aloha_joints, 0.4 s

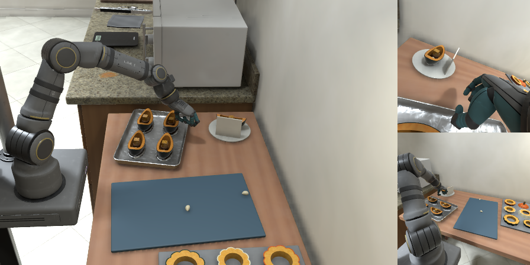R joints -58 28 -30 96 -22 38 87, 521 228 929, 8 20 -98, 83 -56 -5, 15, tips 14 20 91, 14 58 92, 5 37 62. Torso joints 502. Base. Camera 412 -975 1746, 10 81 -58, 99 -9 5
[-1.019, 0.492, -0.530, 1.671, -0.389, 0.664, 1.519, 0.18, 0.014, 0.020, 0.091, 0.014, 0.058, 0.092, 0.005, 0.037, 0.062, 0.502, 0.000, 0.000, 0.000]

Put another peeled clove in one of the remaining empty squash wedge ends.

[-0.888, 0.567, -0.631, 1.617, -0.336, 0.683, 1.637, 0.19, 0.014, 0.020, 0.091, 0.014, 0.058, 0.092, 0.005, 0.037, 0.063, 0.502, 0.000, 0.000, 0.000]
